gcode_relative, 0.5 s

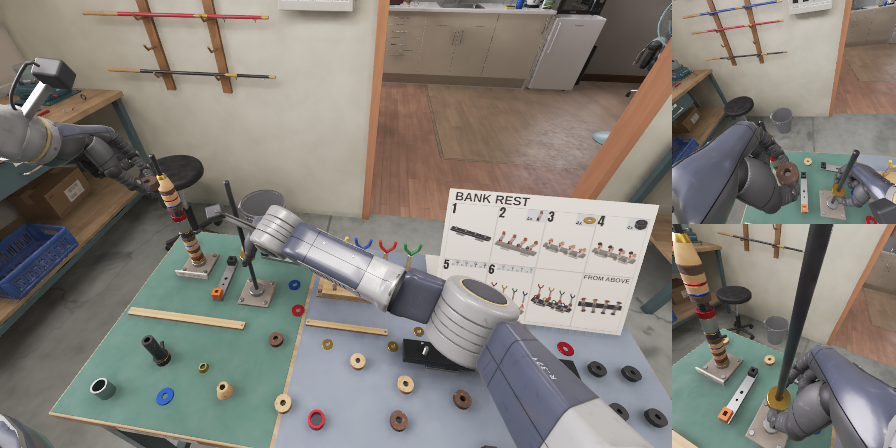R 554 270 148, -5 46 -88, 100 9 -1, 18, tips 16 22 124, 15 64 125, 7 45 63, -10 43 56, -22 42 51. L 497 384 373, 20 -43 -88, -91 -42 0, 16, tips 15 -25 125, 15 -66 125, 6 -45 62, -10 -43 56, -22 -42 51. Base. Head 8 42. Camera 116 14 660, 74 10 -67, 13 -99 0

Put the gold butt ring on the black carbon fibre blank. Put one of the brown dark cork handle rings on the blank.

T1 G91 G1 X0.3 Y0.1 Z-99.2 A0.0 B0.0 C0.0 S2.9
T1 M100 (thumb) -0.5 -4.1 1.8
T1 M100 (index) -0.5 2.9 1.4
T2 G91 G1 X0.0 Y0.0 Z0.0 A0.0 B0.0 C0.0 S0.7
